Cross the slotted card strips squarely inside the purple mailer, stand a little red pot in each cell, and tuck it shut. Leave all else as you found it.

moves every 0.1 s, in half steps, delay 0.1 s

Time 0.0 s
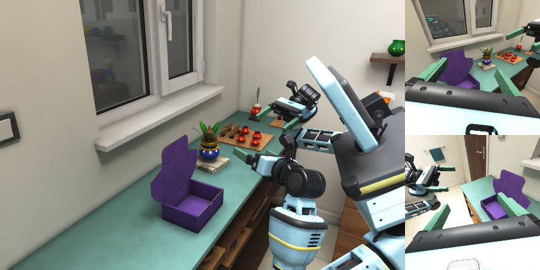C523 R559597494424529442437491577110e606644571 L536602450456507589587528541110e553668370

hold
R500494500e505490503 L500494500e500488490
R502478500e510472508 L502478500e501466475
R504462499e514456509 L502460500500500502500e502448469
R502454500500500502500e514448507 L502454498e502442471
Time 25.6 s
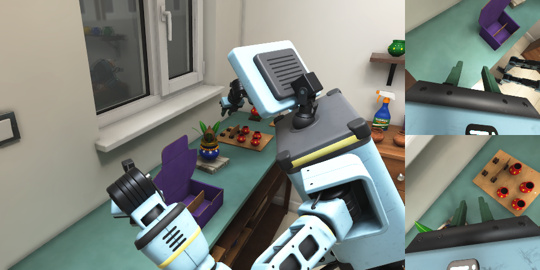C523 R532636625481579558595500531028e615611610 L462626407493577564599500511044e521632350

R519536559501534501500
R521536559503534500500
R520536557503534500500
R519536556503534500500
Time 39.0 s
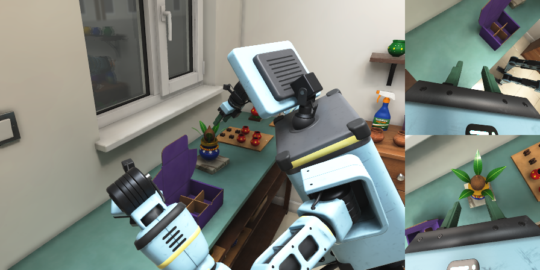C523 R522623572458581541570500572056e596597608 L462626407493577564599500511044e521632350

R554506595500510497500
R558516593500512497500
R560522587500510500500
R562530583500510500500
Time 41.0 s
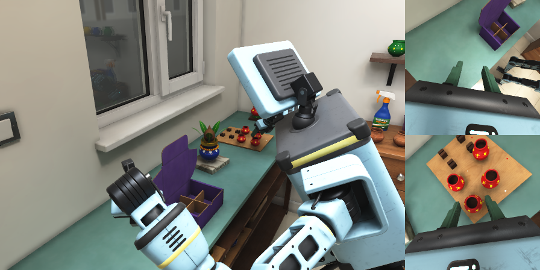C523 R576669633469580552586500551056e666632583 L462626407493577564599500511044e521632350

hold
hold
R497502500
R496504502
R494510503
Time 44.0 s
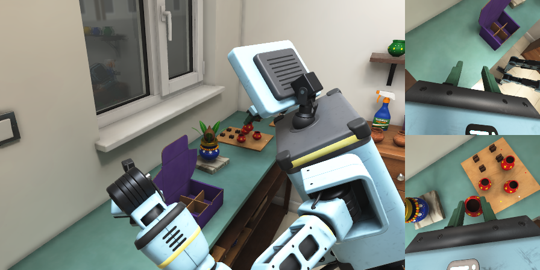C523 R558642617460582541572500569036e651625597 L462626407493577564599500511044e521632350

R449428438499484499500
R447432434499484499500e421472543
R447436431500484500500
R448440426500486500500
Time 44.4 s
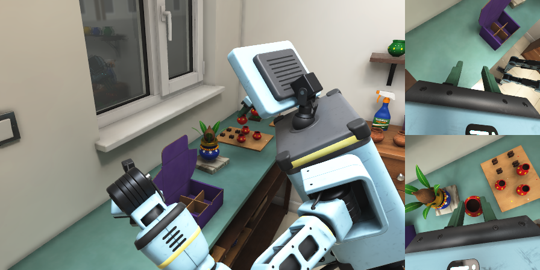C523 R546627602456582536563500578036e634618606 L462626407493577564599500511044e521632350

R448448421500486500500
R448456418500486500500
R447464414499486501500
R448474409499488501500e407450503
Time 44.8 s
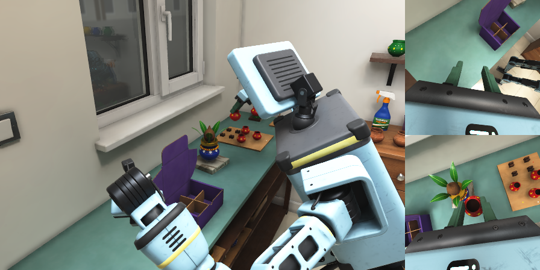C523 R535616584453582531555500584036e614608610 L462626407493577564599500511044e521632350

R449486408500488500500e408448495
R451494407500488500500
R451506404500490500500
R453514404500490500500
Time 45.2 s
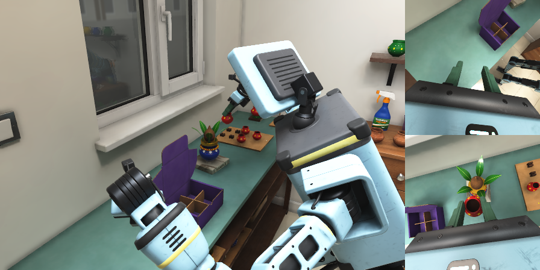C523 R524615564450582527548499588036e592597608 L462626407493577564599500511044e521632350

R455522405499490501500e409468469
R456528406499492501500e408474463
R455532408500492500500e407478456
R455536408500492500500e408482449
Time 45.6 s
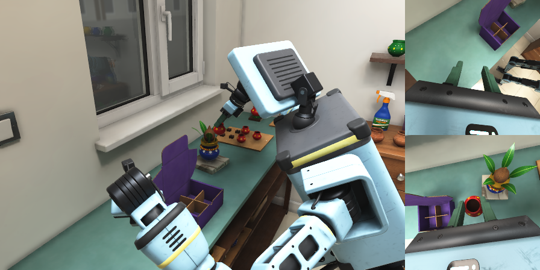C523 R515621543449582524542499591036e571591600 L462626407493577564599500511044e521632350

R458540411499494501500
R457542412499494501500
R455544414500492500500
R455546414501492501500
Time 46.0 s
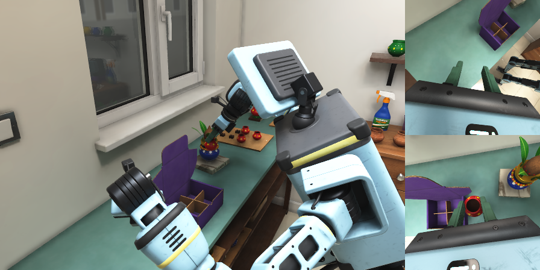C523 R505630524448582522537500593036e552591586 L462626407493577564599500511044e521632350

R455546414500492503500e432510430
R454546415500492503500e439512431
R454546418500492503500e444516428
R452546416500490503500
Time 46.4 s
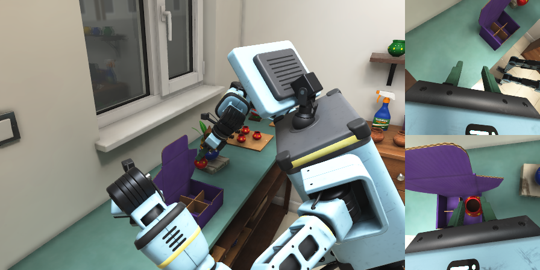C523 R495641505445581519532500595036e538594570 L462625407493577564599500511044e521632350

R451546418500490503500
R451544424499492504500
R457540438500494503500
R463534452500494503500
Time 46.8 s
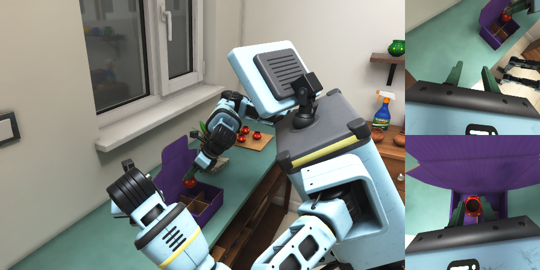C523 R485650488443580516527500596036e529600555 L462626407493577564599500511044e521632350

R475524471
R488514486
R493506496
hold
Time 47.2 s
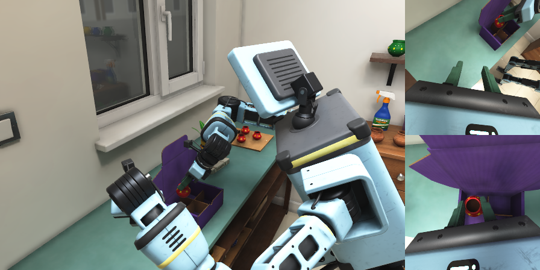C523 R481654484442580515525500597036e527603551 L462626407493577564599500511044e521632350

R500500500
hold
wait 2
R494504503
R489512506
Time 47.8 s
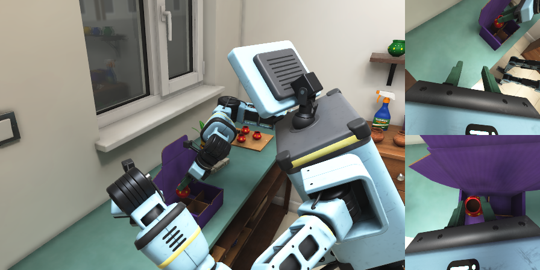C523 R481655484442580515525500597036e527603551 L462626407493577564599500511044e521632350

R485526508e500506503
R483538509
R489546506501500501500
R496552504
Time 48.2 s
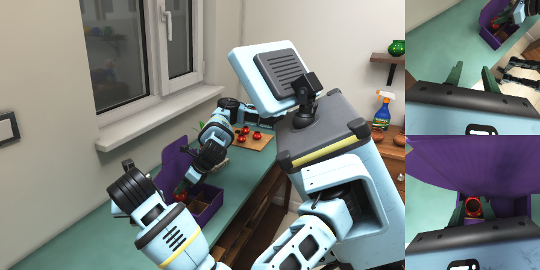C523 R477662486442580515525500597036e527606552 L462626407493577564599500511044e521632350

R497552500
R500550500
R500542500
R500534500
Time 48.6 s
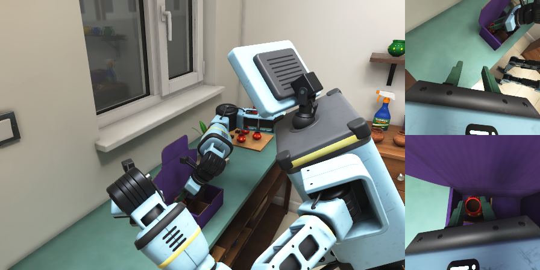C523 R477673486441580516525500597036e526613551 L462626407493577564599500511044e521632350

R500520500
R500510500500500500510
R500504500
hold
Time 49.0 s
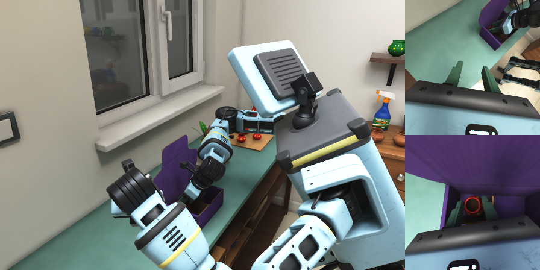C523 R477676486441580515525500597046e526615550 L462626407493577564599500511044e521632350

hold
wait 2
R500494500
R500484500
R501470501
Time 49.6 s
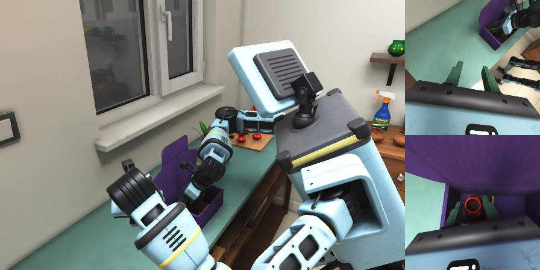C523 R477675486441580516525500597046e526614551 L462626407493577564599500511044e521632350

R503460503e502470504
R507452513500504500500
R516448524499510499500
R531448543499516499500
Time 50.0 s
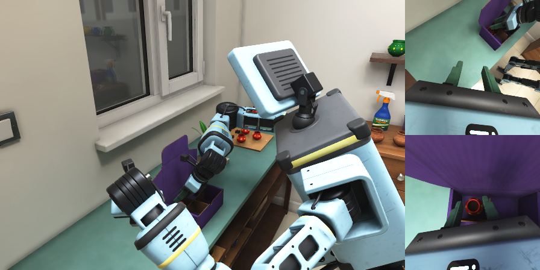C523 R479666488442580517527500596046e527608553 L462626406493577564599500511044e521632350

R541450561500520500500
R550452575501520499500
R553450583500520497500e533468564
R552452588499518499500e543466568 Le501500499
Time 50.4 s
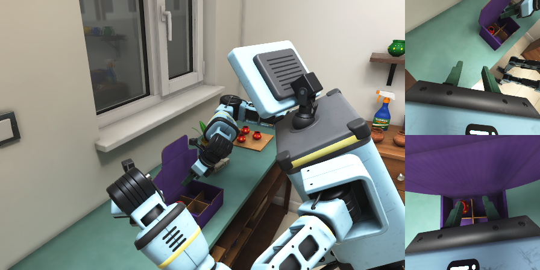C523 R488655502445580524540500591046e533602566 L462626407493577564599500511044e521632350

R548450589500516500500
R546450591501514499500
R545448592500512497500
R545450592500510497500
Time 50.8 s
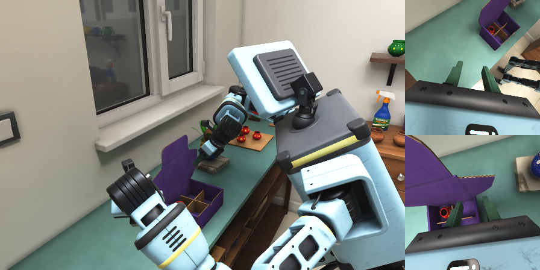C523 R498644521449580530550500586046e546596582 L462626407493577564599500511044e521632349

R542450592500508500500e580482567
R541452594500508500500e590484568
R539454595501506499500
R539456595501506499500
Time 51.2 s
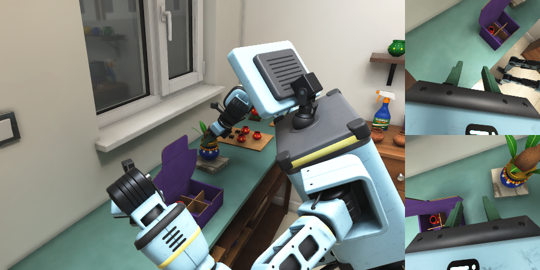C523 R508633541451581533555500583046e565594597 L462626407493577564599500511044e521632349

R539460595500506500510
R541466599500506500500
R544470599500508500500
R544476599500508500500e603524528
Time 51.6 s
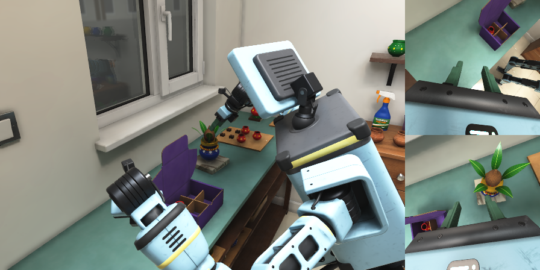C523 R517625563452581535559500581056e587599607 L462626407493577564599500511044e521632349

R547484599500508500500
R549496599503510500500
R552506599503510500500
R552518596501512501500
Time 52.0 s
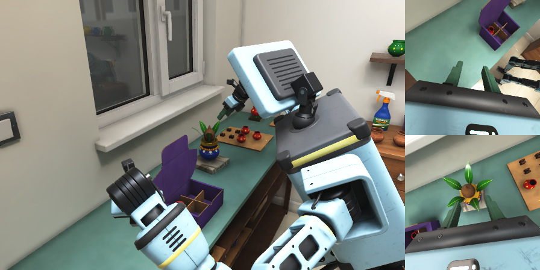C523 R527622585454580538564500577056e610607611 L462626407493577564599500511044e521632349

R554528595501512501500
R552538591501512501500
R552546588501512501500e587546478 Le500502500
R549554585501510501500e583546474
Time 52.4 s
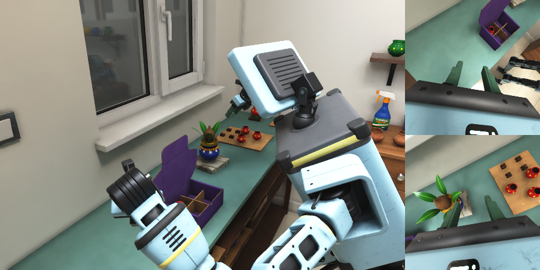C523 R539629605457580542571500571056e631616607 L462626407493577564599500511044e521632349

R546558582501510501500e573534470
R545562581503510500500e564526470
R543566579501508501500e561524467
R540570577500508500500e549518472
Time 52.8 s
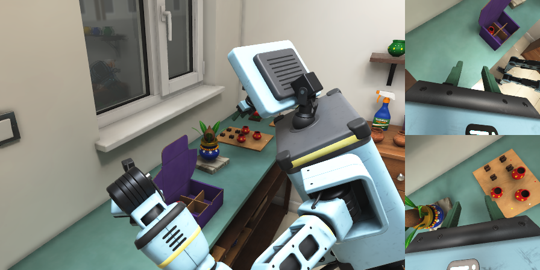C523 R549643623460579546575500566056e646623601 L462626407493577564599500511044e521632350

R536570575500508500500e539512476
R530572567500506500500e525512482
R520568557501504501500e517506488
R510564542e504506496
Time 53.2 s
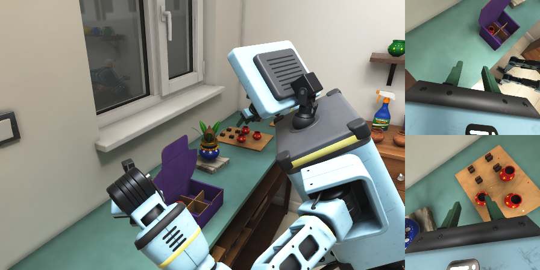C523 R556658639462579548579501562056e652625597 L462626407493577564599500511044e521632350

R502554530500502500500
R498536517
R496522507
R497508503
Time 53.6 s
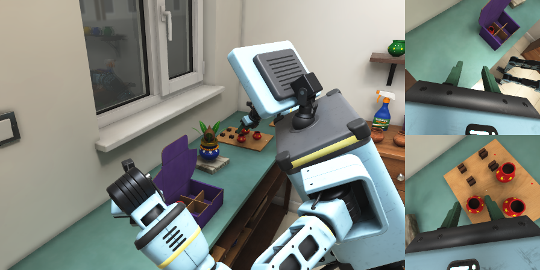C523 R556668644462579548579500561056e651626597 L462626407493577564599500511044e521632350

R499502501
hold
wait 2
R499504499
R499510501501500499500
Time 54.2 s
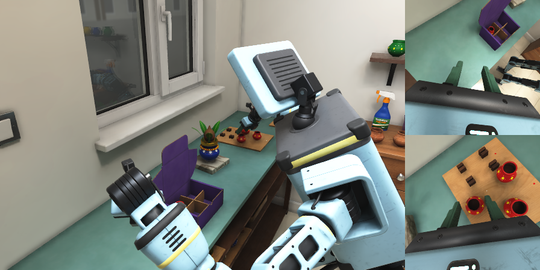C523 R556669645462579548579500561056e651625597 L462626407493577564599500511044e521632350

R499518501
R497522503
R497518503
R497512503
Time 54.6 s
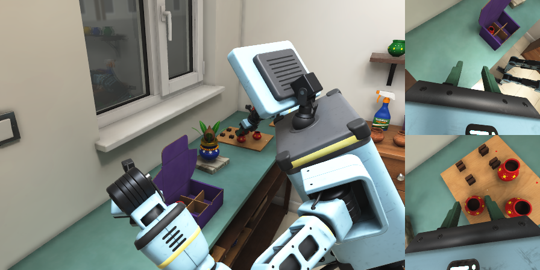C523 R556673645463579549579500561056e650625598 L462626407493577564599500511044e521632350

hold
R500502500
R500500500501500501466
hold
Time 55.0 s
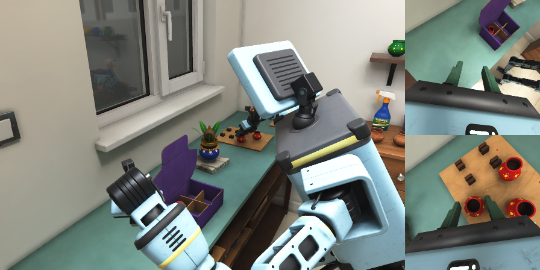C523 R555674646463579549579500561056e650625598 L462626407493577564599500511044e521632350

R500500500500500500500
hold
hold
hold
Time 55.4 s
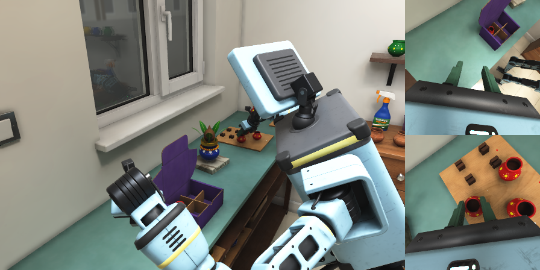C523 R555674646463579549579500561035e650625598 L462626407493577564599500511044e521632350

R500496500
R501488499
R500476497
R500464494500498500500e503506497
R495448485500494500500
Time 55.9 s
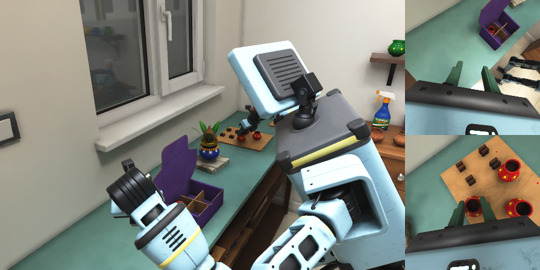C523 R555669645462579549579500562035e650625598 L462626407493577564599500511044e521632350

R491434472500490500500
R486426459500484500500
R484422450501482501500e500502500
R483420442501484501500e493500504
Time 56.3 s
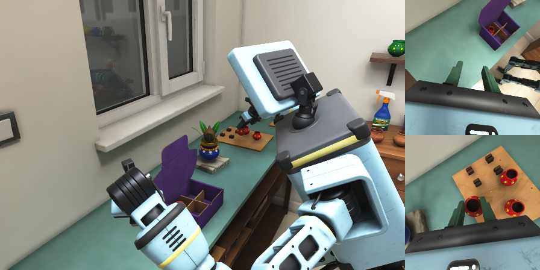C523 R553656638458578545573500568035e651625597 L462626407493577564599500511044e521632350

R480422440500486500500e483494512
R477426437499486499500e472492518
R476428436499486499500
R473432433499486501500
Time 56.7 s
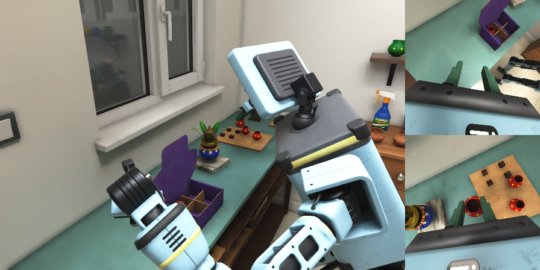C523 R549639625453578541565499576035e645623601 L462626407493577564599500511044e521632350

R471436429499486501500
R471440426499488499500
R468446423499490499500
R465452420499490499500
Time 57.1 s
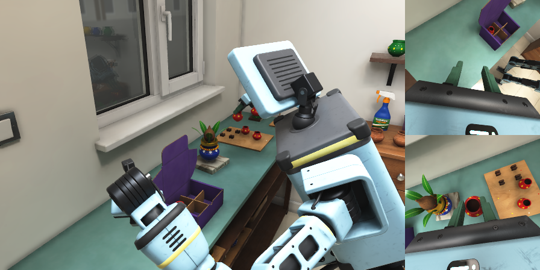C523 R543625609450579536558500582035e635617606 L462626407493577564599500511044e521632350

R464458416497490497500
R462466415497490497500
R461474413500492497500
R459482412500492497500
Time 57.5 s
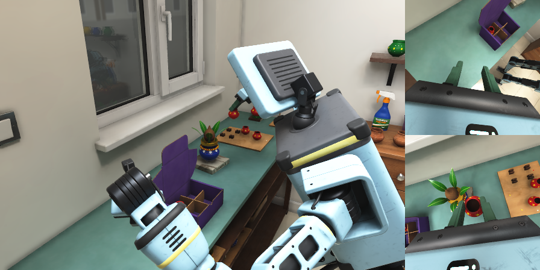C523 R535616590449580531551500586035e617609610 L462626407493577564599500511044e521632350

R459488409497494497500e409454500
R459496409497496497500e411454495
R459500409499496499500e411452487
R462508409
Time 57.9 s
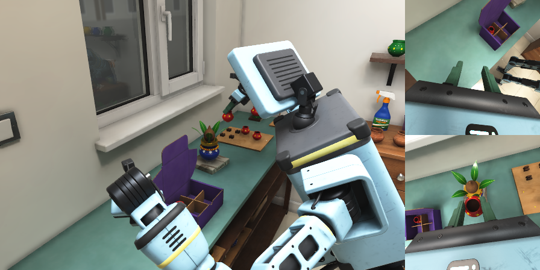C523 R526614571449581528548500588035e597599609 L462626407493577564599500511044e521632350

R464512410
R464520410
R466524410
R468530412
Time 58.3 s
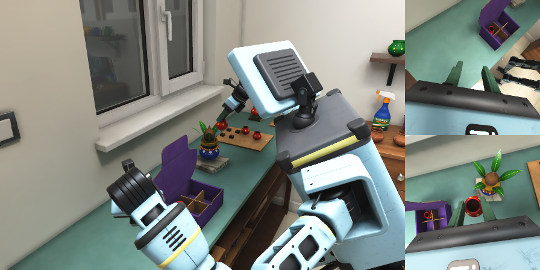C523 R518618551449582528547500588035e575592602 L462626407493577564599500511044e521632350

R468534415e412478444
R469540416500500503500e418484444
R468544417502498504500e419494440
R467550422502494504500e430492440
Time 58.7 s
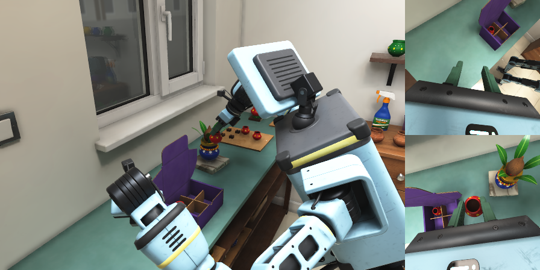C523 R511626532448581528548500588035e556589589 L462626407493577564599500511044e521632350

R465552426500492503500e443488441
R463556429500488503500e446504446
R459560433500484503500e449522452
R456562439500480503500
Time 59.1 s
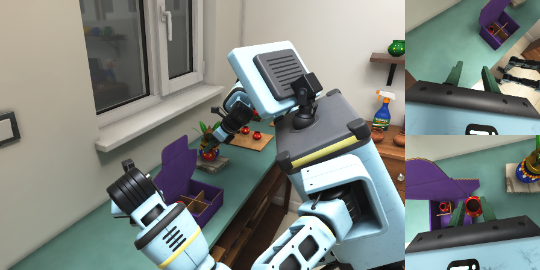C523 R503638516445580525541500591035e544589577 L462626407493577564599500511044e521632350

R455562446501478501500
R459556456500480500500
R465546467499486501500
R477530481499492501500
